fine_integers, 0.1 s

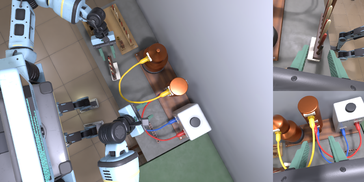R 499 -33 1188, 64 16 -75, 22 -97 -1, 44. L 392 276 983, -1 -71 -71, -100 2 -1, 44. Camera 469 7 2004, 1 6 -100, 97 -26 0
49942,-3307,118765,-28438,-3157,-10624,4439,39237,27628,98314,17420,-17803,7283,4418

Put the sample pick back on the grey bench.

49912,-3291,118786,-28437,-3160,-10629,4439,39224,29967,100764,17419,-17806,7276,4418
